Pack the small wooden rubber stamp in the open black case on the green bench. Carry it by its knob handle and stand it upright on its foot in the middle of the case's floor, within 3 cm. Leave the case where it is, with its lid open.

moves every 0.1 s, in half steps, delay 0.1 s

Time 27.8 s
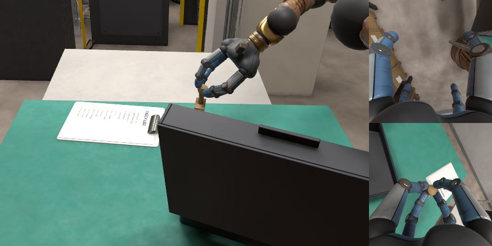C535 R526649512428566478470500596024t500479678i523499679m500523679r479500678e620611622 L612633330490599502450493586195t500610679i610500679m500390679r390500679e581561425

R563478416501494498500e467532446
R565488417501494498500e477554436
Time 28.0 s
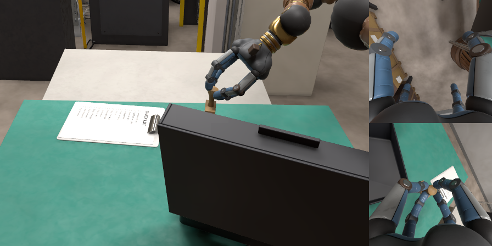C535 R533646503429567477468500595024t500479678i523499679m500523679r479500678e617614616 L612633330490599502450493586195t500610679i610500679m500390679r390500679e581561425

R565494417501494498500e473542436
R566500415503494499500e477548429
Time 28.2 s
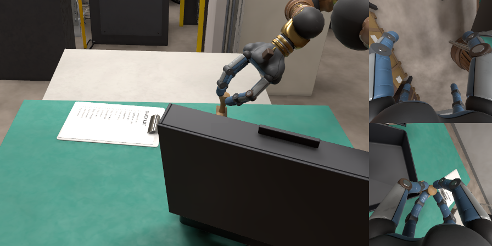C535 R540646493430567475466500594024t500479678i523499679m500523679r479500678e614619609 L612633330490599502450493586195t500610679i610500679m500390679r390500679e581561425

R563506416502494501500e486560420
R563512416500494500500e483546425
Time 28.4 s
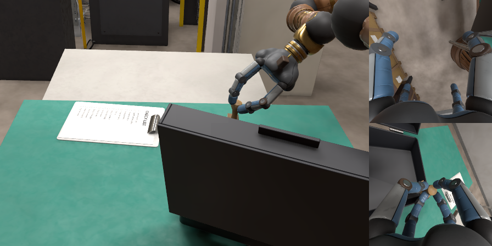C535 R545646486431568475464499593024t500479678i523499679m500523679r479500678e613622605 L612633330490599502450493586195t500610679i610500679m500390679r390500679e581561425

R564520418501494498500e479528430
R563528420501494498500e480524431
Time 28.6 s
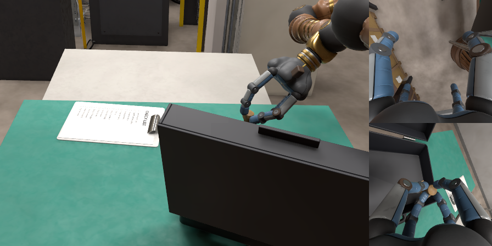C535 R554649474432568473462499592024t500479678i523499679m500523679r479500678e610629593 L612633330490599502450493586195t500610679i610500679m500390679r390500679e581561425

R561538424500494500500e487526434
R556548428500494500500e496528439
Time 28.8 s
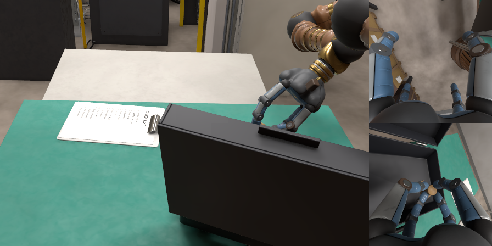C535 R558652467433569472460499592024t500479678i523499679m500523679r479500678e609630589 L612634330490599502450493586195t500610679i610500679m500390679r390500679e581561425

R550562436501494498500e506532446
R544574447501494498500e513532459
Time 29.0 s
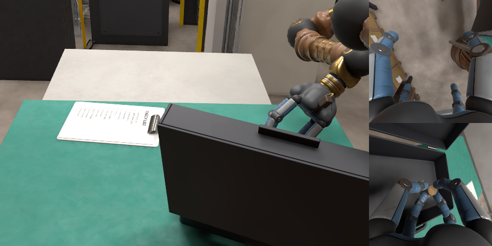C535 R566660457434569471458498591024t500479678i523499679m500523679r479500678e608635579 L612633330490599502450493586195t500610679i610500679m500390679r390500679e581561425

R535580460e519532474
R526580473500498500500e525532484
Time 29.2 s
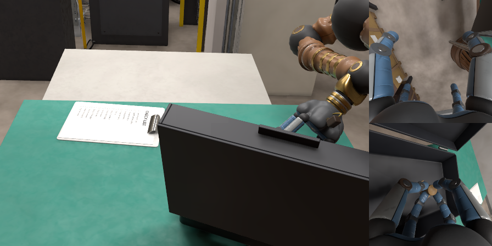C535 R569669452435570470457498590024t500479678i523499679m500523679r479500678e610639575 L612634330490599502450493586195t500610679i610500679m500390679r390500679e581561425

R515570485e538540493
R508556493e550548499
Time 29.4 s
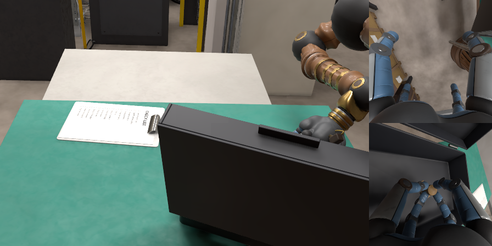C535 R571678450435570470457498590024t500479678i523499679m500523679r479500678e614643574 L612633330490599503450493586195t500610679i610500679m500390679r390500679e581561425

R505538498e545540501
R504520502e533528502
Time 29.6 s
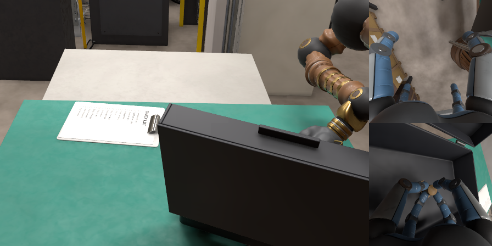C535 R571682449435570470456498590024t500479678i523499679m500523679r479500678e619648573 L612633330490599503450493586195t500610679i610500679m500390679r390500679e581561425

R503512504e526520502
R501508503e522518501
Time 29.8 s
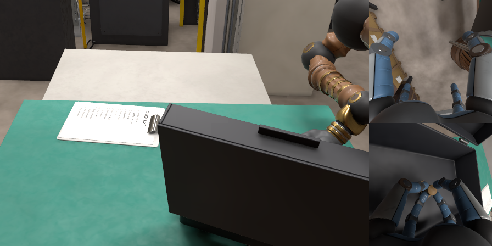C535 R571684450435570470456498590024t500479678i523499679m500523679r479500678e623651573 L612633330490599503450493586195t500610679i610500679m500390679r390500679e581561425

Re513510500
hold
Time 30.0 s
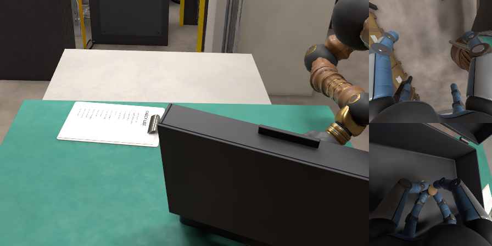C535 R571684450435570470456498590024t500480678i523500679m500523679r479500678e624652573 L612633330490599503450493586195t500610679i610500679m500390679r390500679e581561425

hold
hold
Rt500504498i493500497m501492496r507499497
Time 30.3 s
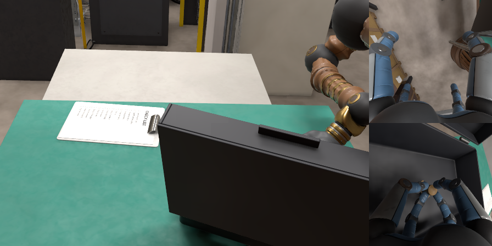C535 R571684450435569470456498590024t500480678i524500679m500523679r479500678e624652573 L612634330490599503450493586195t500610679i610500679m500390679r390500679e581561425

Rt500499500i499500500m500499500r501500500
Ri501500500m500501500r499500500
Rt500499500i501500500m500501500r498500500
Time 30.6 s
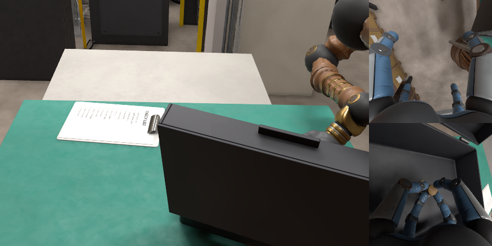C535 R571684450435569470456498590026t500478678i525500679m500524679r479500678e624652573 L612634330490599503450493586195t500610679i610500679m500390679r390500679e581561425

Rt500498499i501500499m500502499r497500499
Rt500497500i502500500m500502500r497500500
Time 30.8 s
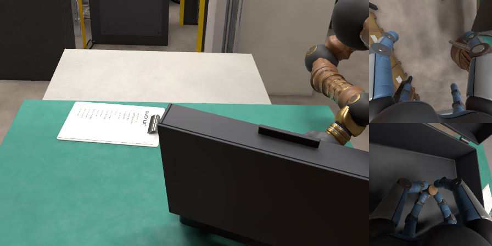C535 R571684450435570470456498590029t500477678i526500679m501526679r477500678e624652573 L612634330490599503450493586195t500610679i610500679m500390679r390500679e581561425

Rt500492500i507500499m500507499r492500500
Rt500493501i508500500m500506500r493500501
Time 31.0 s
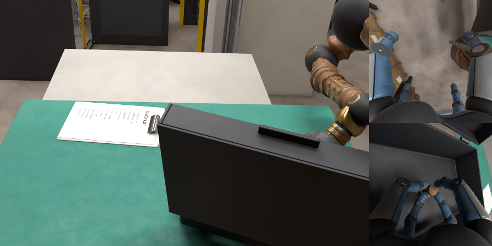C535 R571685449435570470456498590032t500475678i527500679m501527679r475500678e624652573 L612634330490599503450493586195t500610679i610500679m500390679r390500679e581561425

Rt500495501i504500500r494500501
Rt500498501
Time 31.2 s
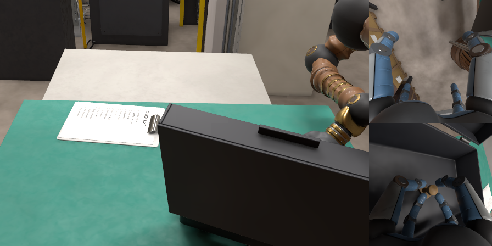C535 R571685449435570470456498590042t500470678i533500679m501531679r470500678e624652573 L612634330490599503450493586195t500610679i610500679m500390679r390500679e581561425

R507494504t500493500i504500500m500505500r493500500e511508501
R514484508t500488500i510500500m500511500r488500500e530524498
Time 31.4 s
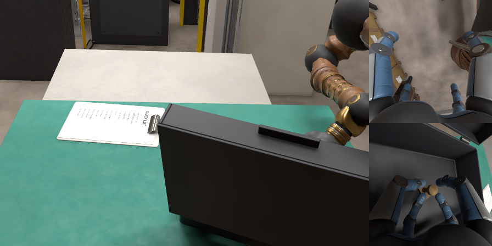C535 R572684450435570470456498590046t500467679i533500679m501533679r468500679e625653573 L612634330490599503450493586195t500610679i610500679m500390679r390500679e581561425

R521470511t500484500i515500500m499515500r484500500e532524499
R527456517t500488500i513500500m499513500r487500500e514510503
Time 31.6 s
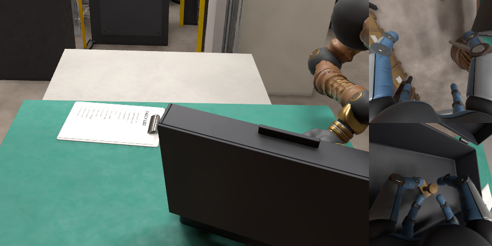C535 R573682450435570470456498590059t500460679i539500679m500539679r461500678e628654573 L612634330490599503450493586195t500610679i610500679m500390679r390500679e581561425

R534442518500500500500m500508500e497498501
R535430519501500498500i503500500e489494492
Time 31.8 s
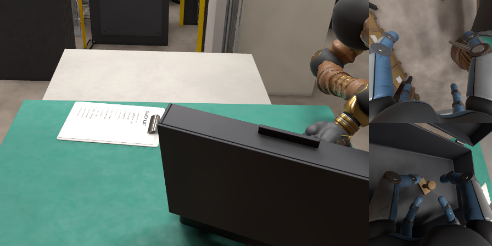C535 R578675452435570469456498590077t500451679i548500679m500548679r452500678e629656573 L612633330490599503450493586195t500610679i610500679m500390679r390500679e581561425

R534420516503500495500e483494482
R533416515504500493500e476490469
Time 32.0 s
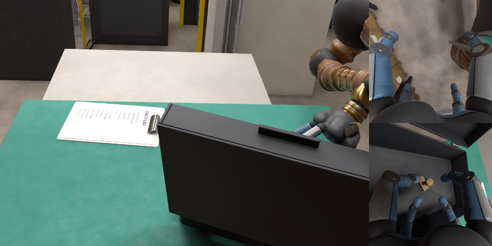C535 R581666454437571470455499590079t500451679i549500679m500549679r451500678e628655572 L612633330490599503450493586195t500610679i610500679m500390679r390500679e581561425

R529418513504502493500e470488463
R523424512506502494500e467486460
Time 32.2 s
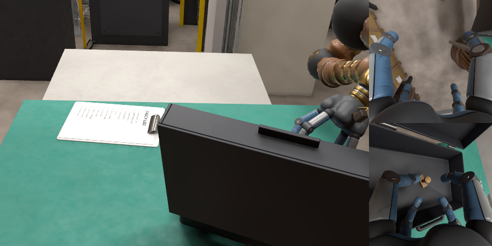C535 R585657456438573471456499590079t500451679i549500679m500549679r451500678e625654568 L612634330490599503450493586195t500610679i610500679m500390679r390500679e581561425

R518436509505500496500e469484465
R514450508502500496500e474486473
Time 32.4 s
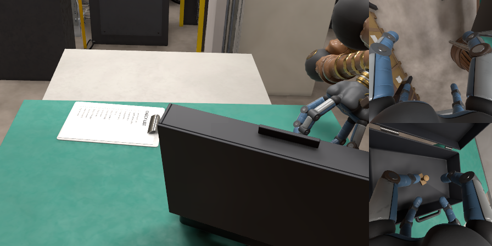C535 R586651457440575472456498590079t500451679i549500679m500549679r451500678e623653566 L612634330490599503450493586195t500610679i610500679m500390679r390500679e581561425

R511468506e483490482
R505486503
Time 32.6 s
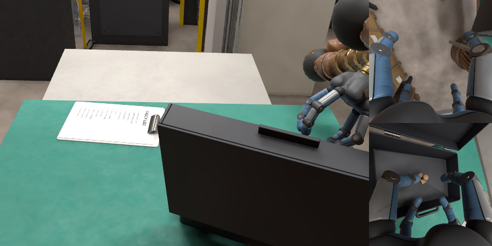C535 R588646457441576472456498590079t500451679i549500679m500549679r451500678e619651562 L612634330490599503450493586195t500610679i610500679m500390679r390500679e581561425

hold
hold
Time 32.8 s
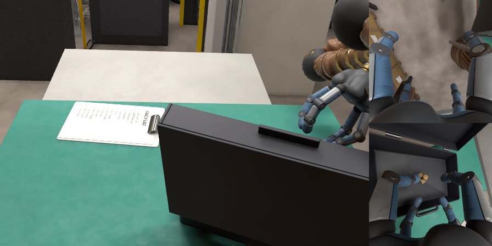C535 R588646457441575472456498590079t500451679i549500679m500549679r451500678e619651562 L612633330490599503450493586195t500610679i610500679m500390679r390500679e581561425

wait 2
R502500505
hold
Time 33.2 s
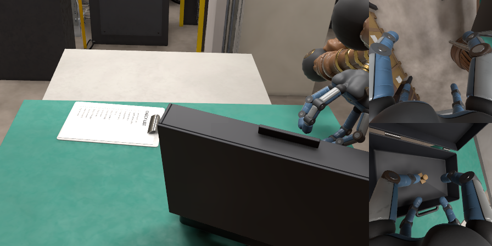C535 R588646457441575472456498590079t500451679i549500679m500549679r451500678e619651562 L612634330490599503450493586195t500610679i610500679m500390679r390500679e581561425

hold
hold
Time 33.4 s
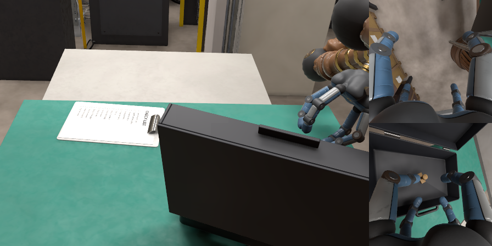C535 R588646457441575472456498590079t500451679i549500679m500549679r451500678e619651562 L612633330490599503450493586195t500610679i610500679m500390679r390500679e581561425

hold
R502498501
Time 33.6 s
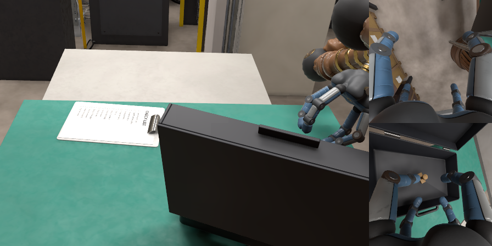C535 R588646457441575472456498590079t500451679i549500679m500549679r451500678e619651562 L612634330490599503450493586195t500610679i610500679m500390679r390500679e581561425

hold
hold
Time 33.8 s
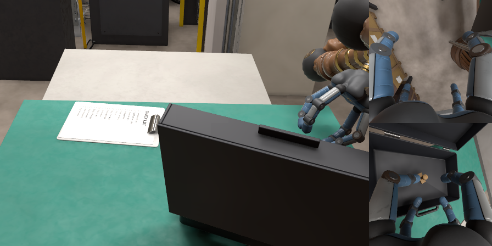C535 R588646457441575472456498590079t500451679i549500679m500549679r451500678e619651562 L612634330490599503450493586195t500610679i610500679m500390679r390500679e581561425

hold
hold
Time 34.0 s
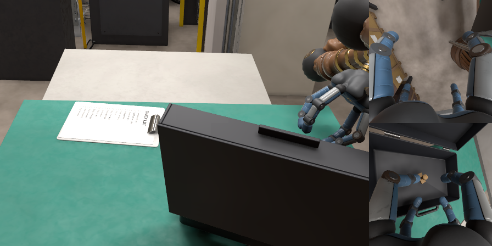C535 R588646457441575472456498590079t500451679i549500679m500549679r451500678e619651562 L612634330490599503450493586195t500610679i610500679m500390679r390500679e581561425

done
